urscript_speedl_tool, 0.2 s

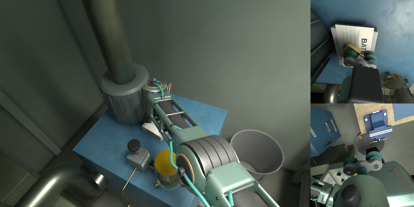R 509 216 13, 0 100 0, 87 0 -49, 40. L -44 626 464, -3 100 5, 65 6 -75, 40. Camera 1537, -9 74 67, 99 12 0

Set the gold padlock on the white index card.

speedl(in_tool([0.000, 0.000, 0.000, 0.00, 0.00, 0.00]), a=5) # right
rq_move(0) # right
speedl(in_tool([0.001, 0.000, 0.002, 0.00, 0.00, 0.00]), a=5) # left
rq_move(0) # left
